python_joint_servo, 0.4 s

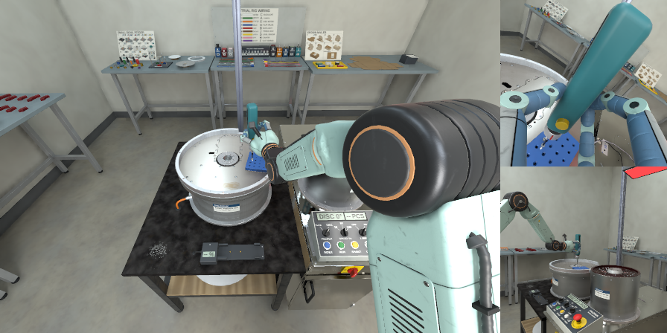R joints -14 24 107 -2 -44 88, 682 179 344, 96 26 -12, 26 -97 1, 23, tips 0 -33 146, 7 11 141, -8 11 142. Torso joints 233. Base. Head -1 43. Camera 58 209 737, 74 -1 -68, -2 -100 0
arm.servo_j([-0.241, 0.427, 1.863, -0.031, -0.764, 1.544])
arm.gripper.move(0.023)
arm.move_thumb(0.000, -0.033, 0.146)
arm.move_index(0.007, 0.011, 0.141)
arm.move_middle(-0.008, 0.011, 0.142)
torso.move(0.233)
base.move(0.000, 0.000, 0.000)
head.move(-0.016, 0.743)

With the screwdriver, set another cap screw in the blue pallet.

arm.servo_j([-0.254, 0.442, 1.851, -0.012, -0.768, 1.531])
arm.gripper.move(0.008)
arm.move_thumb(0.000, 0.006, 0.125)
arm.move_index(0.010, -0.013, 0.134)
arm.move_middle(-0.009, -0.014, 0.134)
head.move(-0.017, 0.742)
